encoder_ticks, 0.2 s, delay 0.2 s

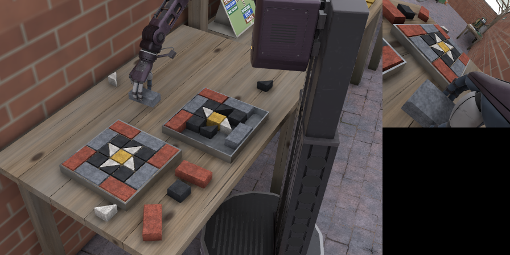R joints 82 38 -117 95 91 -23 -17, 479 -59 86, 1 -1 -100, 35 94 0, 45, tips 13 10 105, 20 68 105, 5 68 105, -8 35 47, -18 35 43. Torso joints 763. Base. Camera 134 1152 1002, 11 -75 -65, -99 -15 0
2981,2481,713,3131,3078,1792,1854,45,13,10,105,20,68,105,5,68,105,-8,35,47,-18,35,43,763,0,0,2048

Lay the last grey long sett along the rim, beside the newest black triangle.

2874,2486,802,3370,2559,1640,2378,30,14,29,102,19,58,104,5,58,103,-9,35,47,-18,34,44,763,0,0,2048
